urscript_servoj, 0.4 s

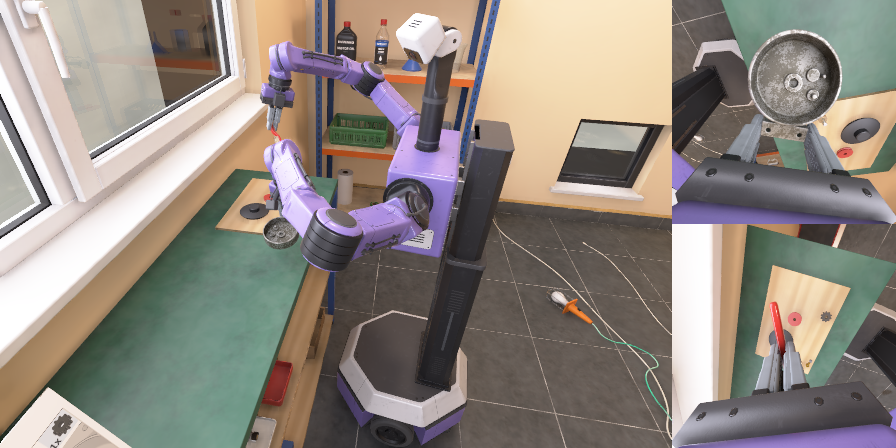R joints 126 24 83 78 -29 -114 -31, 542 -67 1092, 22 9 -97, -81 -54 -23, 8. L joints 140 67 56 130 -34 -91 -22, 377 183 934, 2 -26 -97, 96 -25 9, 57. Torso joints 621. Base. Camera 19 1017 1528, 22 -79 -57, -96 -28 2
servoj([2.2023, 0.4125, 1.4446, 1.3531, -0.5049, -1.9864, -0.5424]) # right
rq_move(233) # right
servoj([2.4465, 1.1704, 0.9811, 2.2740, -0.5909, -1.5804, -0.3804]) # left
rq_move(99) # left
set_torso([0.621])
set_base([0.000, 0.000, 0.0000])

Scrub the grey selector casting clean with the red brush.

servoj([2.1900, 0.4101, 1.5787, 1.3798, -0.6498, -1.9862, -0.7941]) # right
rq_move(255) # right
servoj([2.4445, 1.2349, 1.1142, 2.2259, -0.4070, -1.4897, -0.6866]) # left
rq_move(127) # left
set_base([0.000, 0.000, 0.0001])
